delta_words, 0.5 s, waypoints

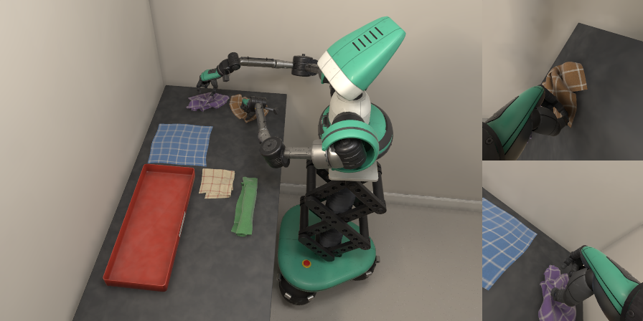R -171 1258 1603, -17 98 1, -98 -17 12, 28, tips 15 17 124, 15 76 126, 6 43 75, -10 40 65, -21 39 59. L 28 1365 1539, -34 94 4, -9 1 -100, 0, tips 15 -42 123, 17 -52 123, 7 -45 63, -10 -43 56, -22 -42 51. Base. Camera 2229, 0 74 68, 100 0 0

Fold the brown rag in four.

R right 0t500500500i500500500m500500500r500500500l500500500 L left 7 up 15 near 17 tipnear 1t500500502i499498502m499502512r500502510l501503509 B500500500
